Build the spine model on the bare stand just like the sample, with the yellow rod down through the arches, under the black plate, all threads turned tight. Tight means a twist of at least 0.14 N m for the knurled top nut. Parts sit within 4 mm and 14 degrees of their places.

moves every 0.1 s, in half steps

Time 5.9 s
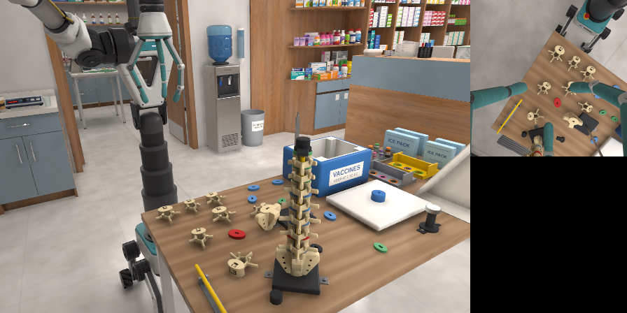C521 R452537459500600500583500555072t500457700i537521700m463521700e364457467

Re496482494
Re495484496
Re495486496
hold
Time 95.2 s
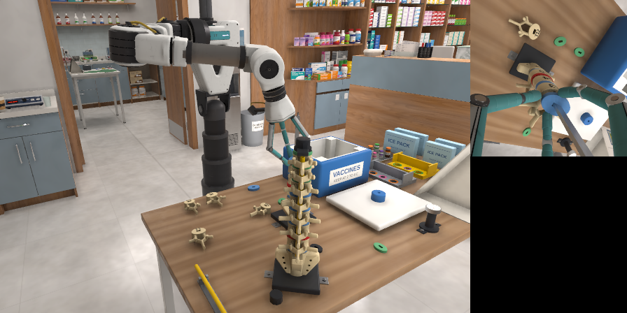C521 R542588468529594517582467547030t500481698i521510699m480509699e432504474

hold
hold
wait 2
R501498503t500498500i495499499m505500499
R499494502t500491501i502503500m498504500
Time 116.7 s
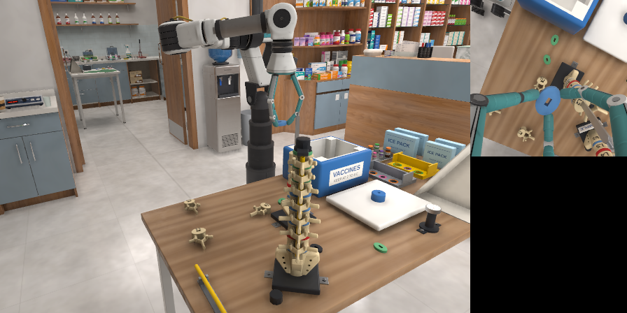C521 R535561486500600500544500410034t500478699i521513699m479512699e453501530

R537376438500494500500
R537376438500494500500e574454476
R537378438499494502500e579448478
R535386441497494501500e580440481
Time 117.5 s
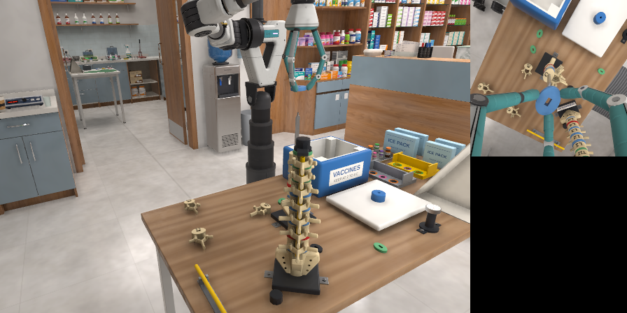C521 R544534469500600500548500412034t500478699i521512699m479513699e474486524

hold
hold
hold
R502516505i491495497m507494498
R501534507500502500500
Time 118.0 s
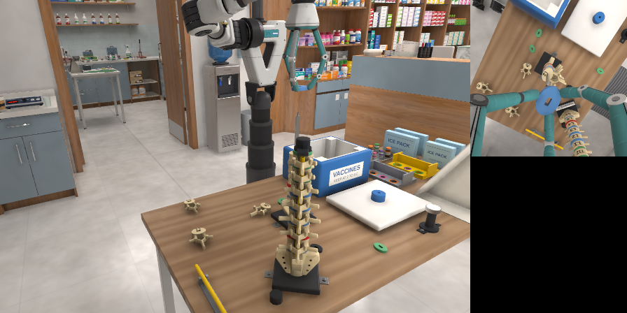C521 R545534469500600500548500412034t500478699i522512699m480513699e474486524

R501552507502504501500
R499556506
R502558505
R500556504
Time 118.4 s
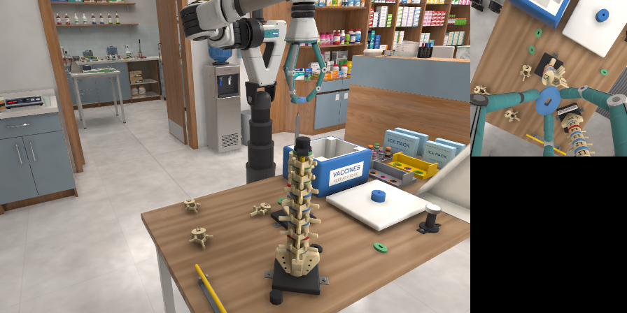C521 R545543469500600501547501412034t500478699i521512699m479512699e473490524

R500550504
R500544504
R500536504
R503536504
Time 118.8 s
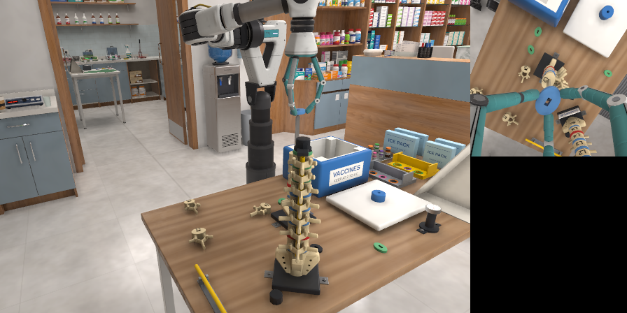C521 R545551469500600501547501412034t500478699i521512699m479512699e472493524

R501544503i493494498e494516499
R501560503e493520501
R501584503
R501600503
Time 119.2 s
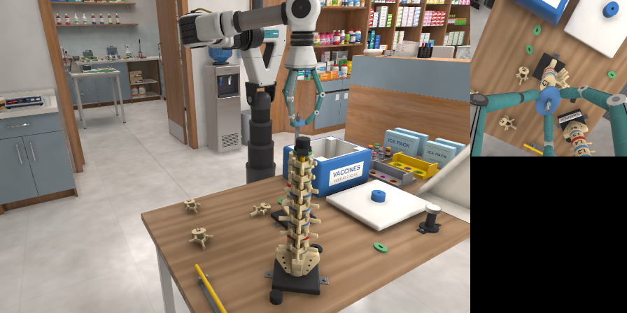C521 R545560469500600501547501412034t500478699i521512699m479512699e471496524

R500602504
R500592504
R500570504498500499500
R500550504
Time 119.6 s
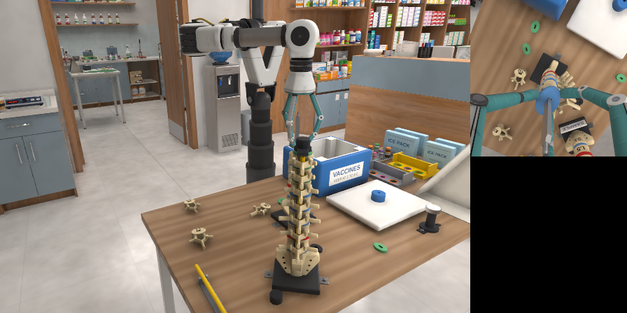C521 R545574469500600501547501412034t500478699i521512699m479512699e470503524

R500528504
hold
R501504503
hold
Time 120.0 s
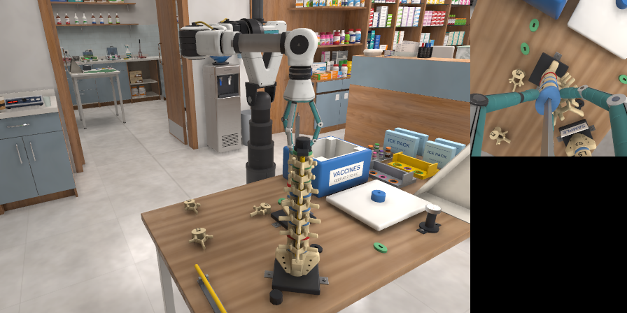C521 R545580469500600500547500412034t500478699i521512699m479512699e470504524

hold
R501496503t500505499i494496499m505496499
R501492503t500502500i498499500m502499500
R501478503t500499500i501500500m499500500
R500458504t500499500i501500500m499501500e504480497
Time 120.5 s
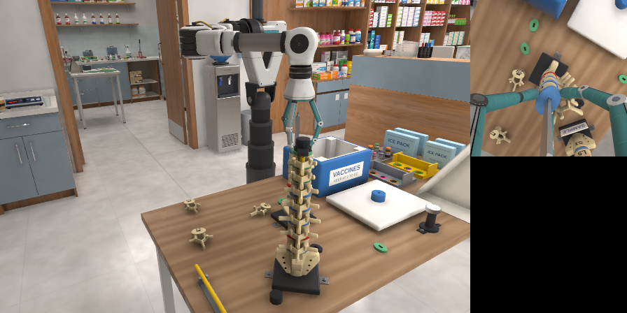C521 R545578469500600500547500412037t500477699i522513699m478513699e470504524

R500428504t500498500i502501500m498501500
R500402504t500498500i502501500m498501500
R501384503t500494500i505503500m495503500
R496378503t500490500i507504500m493504500
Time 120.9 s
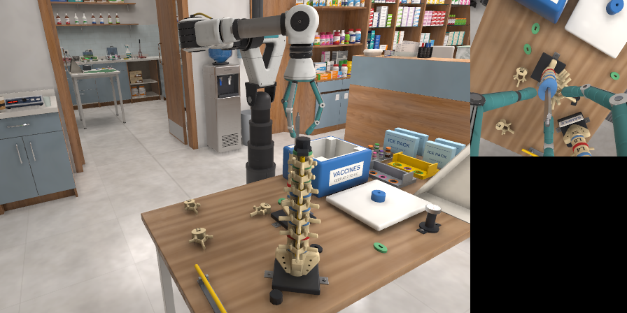C521 R545564469500600500547500412047t500471700i526515700m474515699e470499524

R485380499i505503500
R465390494497502501500e488460506
R430424484496504500500e457476515
R400466477494504499500e434492522
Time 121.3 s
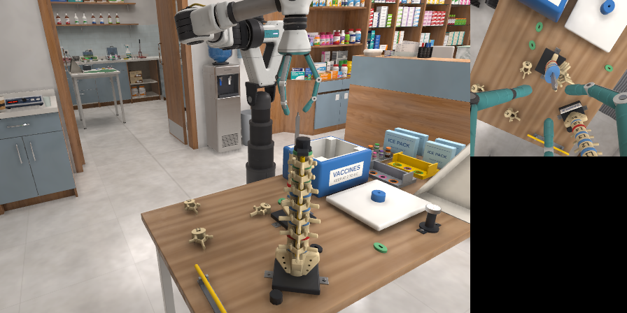C521 R538548467501600499546498411057t500465700i530517700m470517699e468493525

R384518473492506498500e415514528
R382556472490506497500
R389582473491506496500
R396598477491506496500
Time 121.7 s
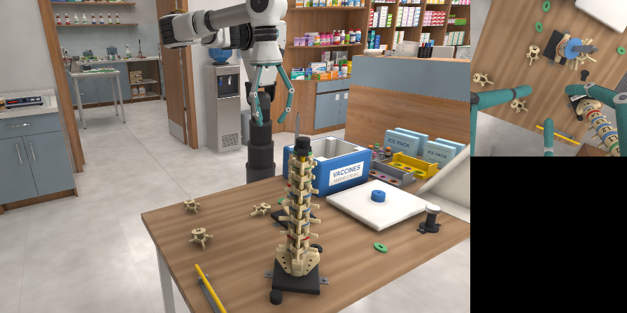C521 R520557462502600494543494410057t500465700i530517700m470517699e454496529

R402606477491506496500
R408610480490506497500
R409612481490506497500
R411614482490506497500
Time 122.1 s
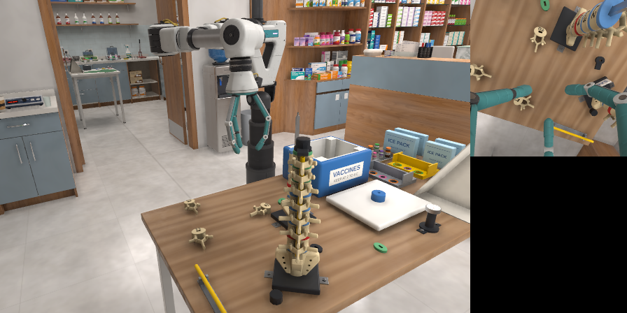C521 R505575457504599489540489409057t500465700i530517700m470517699e443502535

R412614480490506497500
R412616480491506496500
R412616480491506496500e468516525
R411616482489506495500e471518524
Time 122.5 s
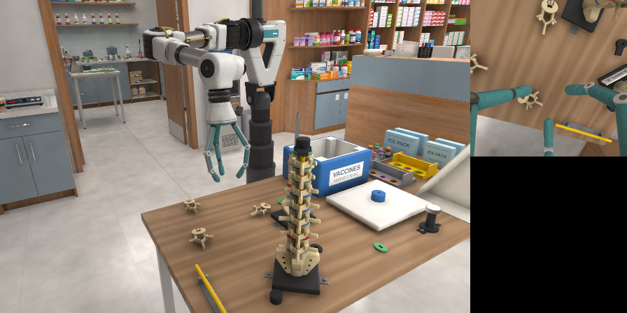C521 R491594453506599485536484408057t500465700i530517700m470517699e437506540

R411614482489506495500e477520520
R411616482488506497500e488524512
R416614482490506497500
R424612483491506496500
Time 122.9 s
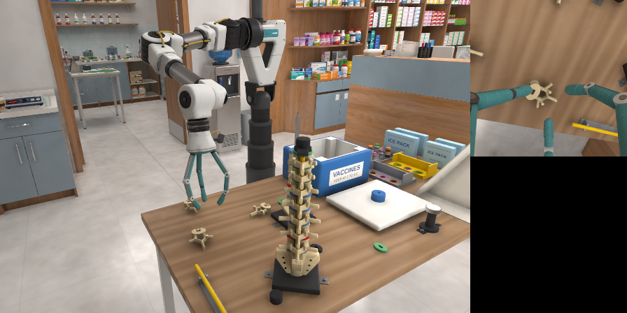C521 R477613449507598480533479408057t500465700i530517700m470517699e434509542

R443602488
R465584494
R483554498
hold
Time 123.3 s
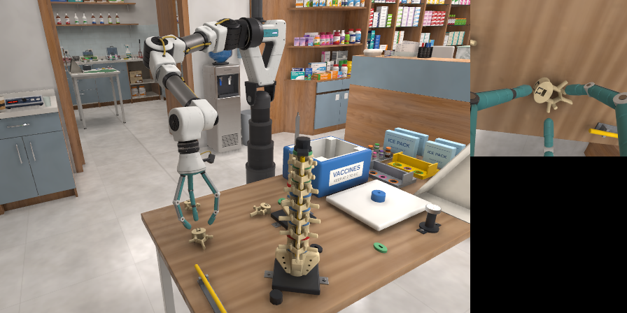C521 R471626447508597478531476408057t500465700i530517700m470517699e435513542

R498508504
hold
R500498504
hold
R500500504t500503500i497499500m502499500
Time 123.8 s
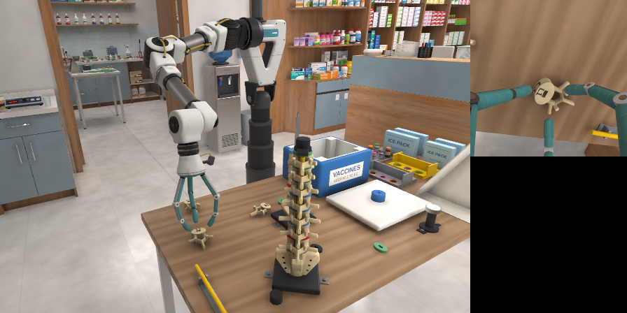C521 R471627447508597478531476408057t500465700i530517700m470517699e436514542

R501510503497500501500t500505500i496498500m504498500
R501526503t500505500i496497500m504497500
R501536503t500505500i496497500m504497500
R501540503499500502500t500505500i496497500m504498500
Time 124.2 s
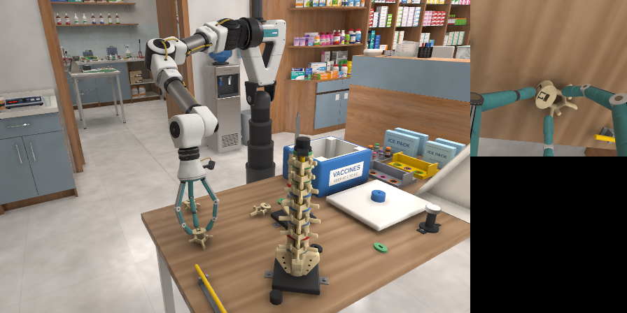C521 R471631447508597477531475408044t500472700i524514699m475514699e437515541

R502534501t500505500i496498500m504498500
R503526504t500505500i496498500m504498500
Rt500505500i496498500m504498500
Rt500505500i496498500m504498500
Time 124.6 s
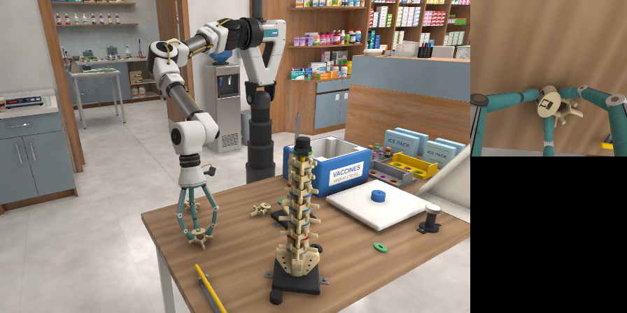C521 R471636447507597477531476408035t500478700i521512700m478513700e439518540

R501500503t500502499i496498499m504498499
Rt500506498i490494497m509494497
Rm510494497
Ri491495497m509495497
Ri491496497
R501494503
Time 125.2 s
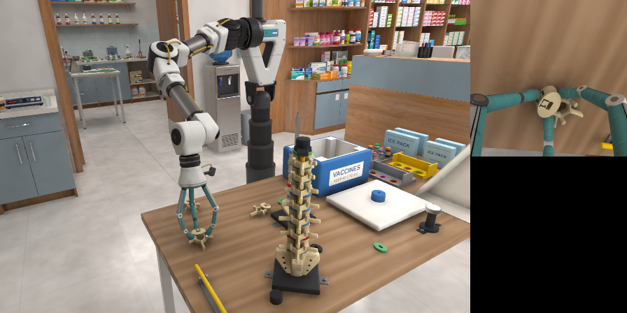C521 R471636447507597477531475408033t500478699i520511699m479512699e439518540

R503470504m509496498
R504438502
R516404499
R529382494500498500500
